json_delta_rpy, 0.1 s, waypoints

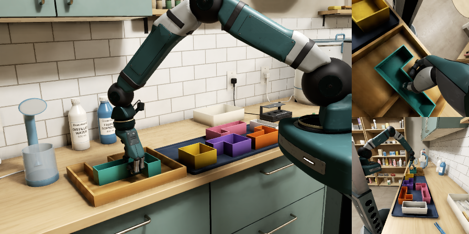R 548 -274 44, 30 -49 -82, -45 68 -57, 12, tips 15 34 125, 22 61 102, 5 62 109. Base. Camera 500 698 441, -11 -96 -25, -99 12 -4

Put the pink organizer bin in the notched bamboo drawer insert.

{"arm": {"position": {"x": 0.1, "y": 0.2, "z": 0.7}, "rotation": {"roll": -0.3, "pitch": -0.4, "yaw": 0.0}, "grip": 0.10, "thumb": {"thumb_x": 0.5, "thumb_y": 2.1, "thumb_z": -0.4}, "index": {"index_x": 0.0, "index_y": 0.3, "index_z": 0.0}, "middle": {"middle_x": 0.0, "middle_y": 0.1, "middle_z": 0.0}}}
